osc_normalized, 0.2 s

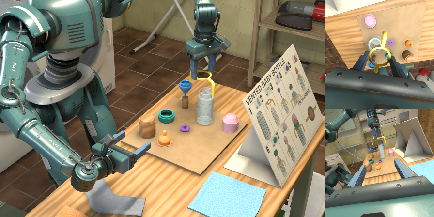R 523 -278 1052, 1 100 -7, 100 -1 -1, 80. L 521 103 1093, 0 0 -100, -38 -93 0, 59. Base. Camera 1260 -1218 1951, -47 69 -55, 83 56 0

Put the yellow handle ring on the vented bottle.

[0.000, 0.000, 0.000, 0.000, 0.000, 0.000, -0.45, 0.049, 0.068, -0.018, -0.001, 0.000, 0.124, 0.11, 0.000, 0.000, 0.000]
